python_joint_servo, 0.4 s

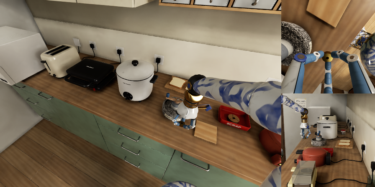R joints 15 17 48 109 -15 60 -142, 421 174 90, 0 0 -100, -100 -3 0, 23, tips 0 -21 145, 15 8 144, -17 10 145. Torso joints 499. Base. Camera 13 190 628, 64 35 -69, 48 -88 0
arm.servo_j([0.261, 0.297, 0.835, 1.910, -0.257, 1.045, -2.487])
arm.gripper.move(0.023)
arm.move_thumb(0.000, -0.021, 0.145)
arm.move_index(0.015, 0.008, 0.144)
arm.move_middle(-0.017, 0.010, 0.145)
torso.move(0.499)
base.move(0.000, 0.000, 0.000)

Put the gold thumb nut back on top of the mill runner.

arm.servo_j([0.226, 0.346, 0.865, 1.619, -0.276, 1.307, -2.622])
arm.gripper.move(0.008)
arm.move_thumb(0.000, -0.008, 0.139)
arm.move_index(-0.002, -0.001, 0.134)
arm.move_middle(0.000, -0.001, 0.135)
